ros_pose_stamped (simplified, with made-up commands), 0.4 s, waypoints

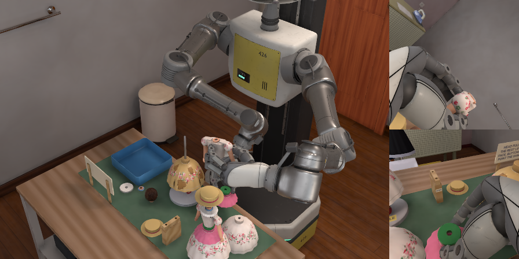R 573 258 108, 39 42 -82, 75 -67 1, 18, tips 14 25 134, 16 69 135, 7 49 68, -11 47 60. L 724 363 424, -30 -95 -7, -96 30 0, 24, tips 15 -28 134, 26 -68 135, 8 -70 135, -11 -47 60. Base. Camera 1463 1016 1239, -56 -56 -61, -70 71 -1
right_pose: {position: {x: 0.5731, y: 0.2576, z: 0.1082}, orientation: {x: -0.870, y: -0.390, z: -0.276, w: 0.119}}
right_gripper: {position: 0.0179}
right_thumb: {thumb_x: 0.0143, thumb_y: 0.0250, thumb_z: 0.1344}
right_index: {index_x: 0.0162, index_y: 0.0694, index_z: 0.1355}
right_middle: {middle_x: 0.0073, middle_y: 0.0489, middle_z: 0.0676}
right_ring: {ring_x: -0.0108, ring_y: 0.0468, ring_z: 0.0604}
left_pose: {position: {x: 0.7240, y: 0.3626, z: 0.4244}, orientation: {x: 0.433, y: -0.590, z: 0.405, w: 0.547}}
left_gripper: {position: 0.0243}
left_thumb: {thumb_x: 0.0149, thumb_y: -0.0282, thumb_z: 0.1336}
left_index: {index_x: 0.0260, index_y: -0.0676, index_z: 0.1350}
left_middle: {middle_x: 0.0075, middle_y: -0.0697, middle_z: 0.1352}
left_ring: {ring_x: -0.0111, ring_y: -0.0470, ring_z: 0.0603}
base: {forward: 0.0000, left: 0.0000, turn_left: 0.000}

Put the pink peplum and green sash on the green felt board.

right_pose: {position: {x: 0.5718, y: 0.2575, z: 0.0498}, orientation: {x: -0.870, y: -0.391, z: -0.275, w: 0.120}}
right_gripper: {position: 0.0024}
right_thumb: {thumb_x: 0.0156, thumb_y: 0.0441, thumb_z: 0.1298}
right_index: {index_x: 0.0187, index_y: 0.0510, index_z: 0.1298}
right_middle: {middle_x: 0.0073, middle_y: 0.0481, middle_z: 0.0682}
right_ring: {ring_x: -0.0108, ring_y: 0.0469, ring_z: 0.0604}
left_pose: {position: {x: 0.7241, y: 0.3628, z: 0.4244}, orientation: {x: 0.433, y: -0.590, z: 0.406, w: 0.547}}
left_gripper: {position: 0.0092}
left_thumb: {thumb_x: 0.0089, thumb_y: -0.0463, thumb_z: 0.1286}
left_index: {index_x: 0.0244, index_y: -0.0627, index_z: 0.1334}
left_middle: {middle_x: 0.0063, middle_y: -0.0589, middle_z: 0.1308}
left_ring: {ring_x: -0.0111, ring_y: -0.0464, ring_z: 0.0602}
base: {forward: 0.0000, left: 0.0001, turn_left: 0.000}
